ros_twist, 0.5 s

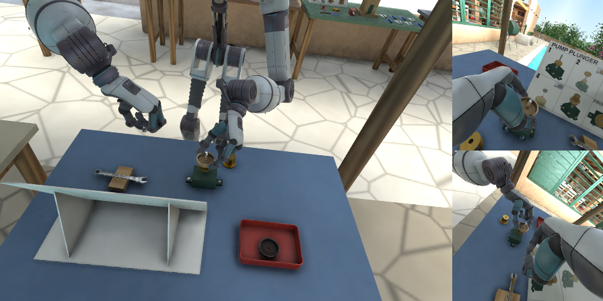R 743 -7 200, 1 1 -100, 1 100 1, 0, tips 24 43 133, 27 70 136, 9 55 85. L 709 174 118, 54 -54 -64, -71 -70 -1, 32, tips 22 -22 153, 21 -94 154, 9 -55 79. Camera 1274 306 716, -71 -10 -69, -23 97 10

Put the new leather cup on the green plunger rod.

right_twist: {linear: {x: 0.000, y: 0.000, z: 0.000}, angular: {x: 0.00, y: 0.00, z: 0.00}}
right_gripper: {position: 0.000}
right_thumb: {thumb_x: 0.000, thumb_y: 0.000, thumb_z: 0.000}
right_index: {index_x: 0.000, index_y: 0.000, index_z: 0.000}
right_middle: {middle_x: 0.000, middle_y: 0.000, middle_z: 0.000}
left_twist: {linear: {x: -0.001, y: 0.000, z: -0.024}, angular: {x: 0.00, y: 0.00, z: 0.00}}
left_gripper: {position: 0.017}
left_thumb: {thumb_x: 0.000, thumb_y: 0.000, thumb_z: 0.000}
left_index: {index_x: 0.000, index_y: 0.000, index_z: 0.000}
left_middle: {middle_x: 0.000, middle_y: 0.000, middle_z: 0.000}
